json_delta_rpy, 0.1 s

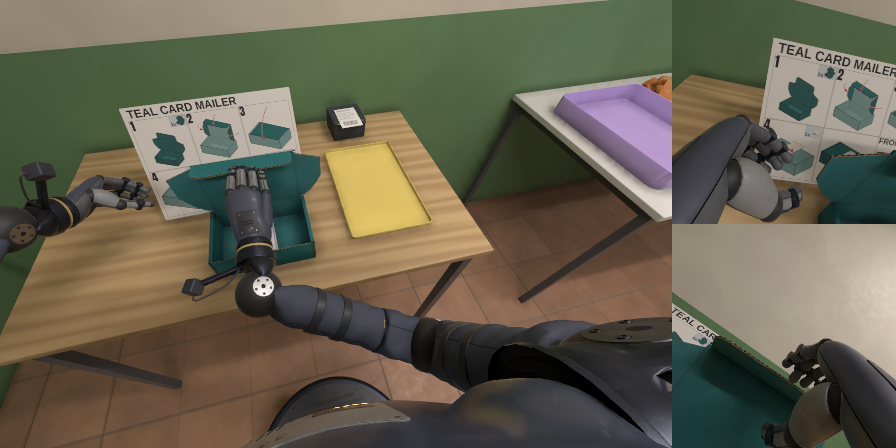R 533 67 1004, 88 -2 -48, 48 -1 88, 63, tips 15 13 125, 21 98 125, 4 84 125, -13 85 122, -27 86 110. L 623 293 962, 24 -70 -67, -94 -33 0, 26, tips 15 -26 125, 21 -67 126, 4 -67 125, -12 -68 122, -28 -70 109. Base. Head -15 54. Camera 122 -18 1413, 57 -15 -81, -25 -97 0

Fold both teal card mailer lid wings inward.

{"right": {"position": {"x": -7.2, "y": -10.9, "z": 0.2}, "rotation": {"roll": 2.6, "pitch": 2.1, "yaw": 0.1}, "grip": 0.52, "thumb": {"thumb_x": 0.0, "thumb_y": 1.8, "thumb_z": 0.1}, "middle": {"middle_x": 0.0, "middle_y": -4.0, "middle_z": 0.0}, "ring": {"ring_x": 0.0, "ring_y": -4.5, "ring_z": 0.0}, "little": {"little_x": 0.1, "little_y": -1.3, "little_z": -0.8}}}
